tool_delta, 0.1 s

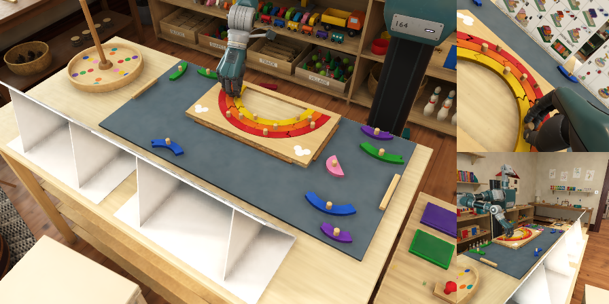R -16 735 950, 5 100 2, -45 4 -89, 6, tips 14 36 125, 24 57 125, 6 57 125, -10 41 62, -21 39 57. Base. Camera 780, -4 73 68, 100 6 0

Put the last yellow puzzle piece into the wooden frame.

R500500501500500500494t500503500i500498499m500499500r500500500l500500500 B500500500
